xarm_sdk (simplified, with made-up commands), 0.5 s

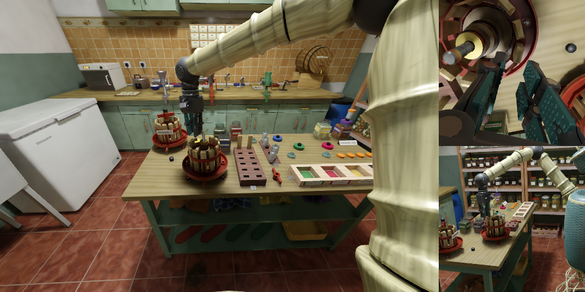R 718 3 200, 0 -1 -100, 63 77 0, 24. Base. Head -9 33. Camera 139 -14 489, 83 -13 -55, -16 -99 0
arm.set_servo_cartesian([718.4, 2.6, 199.8, -179.8, 0.4, 140.6])
arm.set_gripper_position(182)
base.move(0.0, 0.0, 0.0)
head.move(-9.0, 33.0)

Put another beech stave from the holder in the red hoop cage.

arm.set_servo_cartesian([733.9, -93.3, 217.4, -179.9, 0.3, 121.9])
arm.set_gripper_position(205)
